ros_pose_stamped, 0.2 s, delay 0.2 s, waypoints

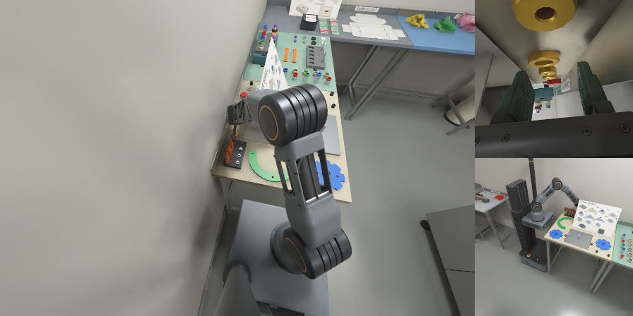R 564 297 45, 64 11 -76, -17 99 0, 52. Base. Head 12 60. Camera 5 180 641, 49 10 -87, 21 -98 0
pose: {position: {x: 0.5639, y: 0.2969, z: 0.0446}, orientation: {x: -0.081, y: 0.935, z: 0.028, w: 0.343}}
gripper: {position: 0.0521}
base: {forward: 0.0000, left: 0.0000, turn_left: 0.000}
head: {pan: 0.210, tilt: 1.049}

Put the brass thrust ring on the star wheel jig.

pose: {position: {x: 0.5768, y: 0.2921, z: 0.0413}, orientation: {x: -0.081, y: 0.935, z: 0.027, w: 0.344}}
gripper: {position: 0.0491}
base: {forward: 0.0001, left: 0.0000, turn_left: 0.000}
